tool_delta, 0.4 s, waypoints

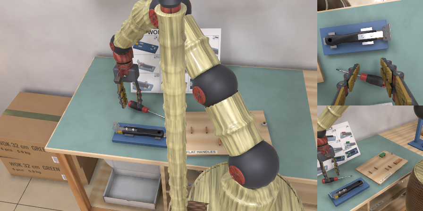R -172 969 1020, 3 99 -12, -97 6 25, 54. Camera 1080, -4 70 72, 100 6 0

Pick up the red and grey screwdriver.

R469506501521519440499
